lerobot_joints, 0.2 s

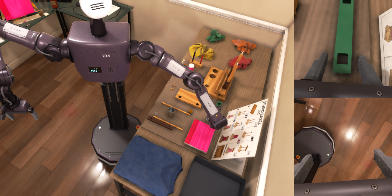R joints 12 118 -19 130 -67 17 125, 321 -399 1094, 0 0 -100, 0 -100 0, 110. L joints 37 63 -84 33 -71 -14 37, 159 721 812, -59 33 -74, 48 87 0, 54. Torso joints 835. Base. Camera 884 189 2000, -61 4 -80, 3 100 3
{"right_j1.pos": 12.1, "right_j2.pos": 118.2, "right_j3.pos": -19.5, "right_j4.pos": 129.5, "right_j5.pos": -67.5, "right_j6.pos": 17.4, "right_j7.pos": 125.0, "right_grip.pos": 100, "left_j1.pos": 36.6, "left_j2.pos": 62.9, "left_j3.pos": -83.6, "left_j4.pos": 32.9, "left_j5.pos": -70.7, "left_j6.pos": -14.3, "left_j7.pos": 36.6, "left_grip.pos": 49, "t1.pos": 834.5, "forward.pos": 0.0, "left.pos": 0.0, "turn_left.pos": 0.0}

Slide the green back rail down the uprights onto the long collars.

{"right_j1.pos": 12.1, "right_j2.pos": 118.2, "right_j3.pos": -19.4, "right_j4.pos": 129.5, "right_j5.pos": -67.5, "right_j6.pos": 17.4, "right_j7.pos": 125.0, "right_grip.pos": 100, "left_j1.pos": 35.7, "left_j2.pos": 62.3, "left_j3.pos": -83.7, "left_j4.pos": 32.0, "left_j5.pos": -69.6, "left_j6.pos": -13.8, "left_j7.pos": 36.2, "left_grip.pos": 50, "t1.pos": 834.5, "forward.pos": -0.1, "left.pos": 0.1, "turn_left.pos": 0.0}
